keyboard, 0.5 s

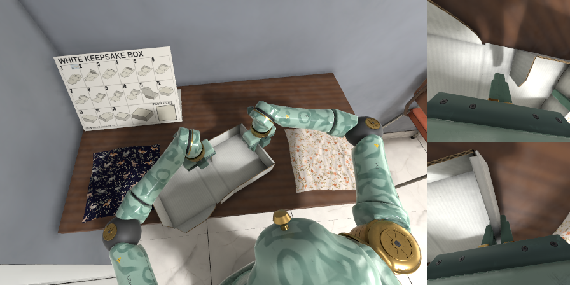R 145 740 402, 0 100 0, 85 0 52, 9. L -51 728 327, 18 98 11, 84 -21 50, 0. Base. Camera 764, -2 87 50, 100 2 0

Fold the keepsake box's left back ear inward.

R> x2 L> d15 r21 s39
